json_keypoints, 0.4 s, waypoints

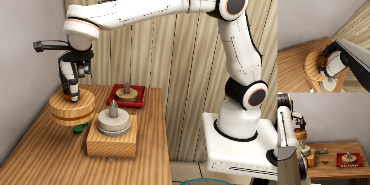R 673 168 253, 1 1 -100, 57 -82 0, 47, tips 22 31 177, 34 99 178, 9 99 178, -14 60 80, -31 59 72. Base. Camera 348 844 641, 12 -87 -47, -99 -16 4
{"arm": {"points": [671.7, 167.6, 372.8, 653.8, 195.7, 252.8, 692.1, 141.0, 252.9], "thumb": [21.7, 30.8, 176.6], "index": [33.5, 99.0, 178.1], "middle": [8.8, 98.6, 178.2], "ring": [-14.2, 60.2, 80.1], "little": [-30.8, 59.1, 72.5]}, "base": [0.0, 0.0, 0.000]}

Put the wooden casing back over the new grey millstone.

{"arm": {"points": [600.4, 129.3, 426.6, 586.5, 151.2, 306.5, 616.2, 108.0, 306.7], "thumb": [23.7, 62.8, 168.5], "index": [31.8, 83.3, 173.9], "middle": [8.1, 82.0, 172.0], "ring": [-14.6, 60.0, 80.1], "little": [-30.2, 59.0, 72.4]}, "base": [-0.4, 0.3, 0.000]}
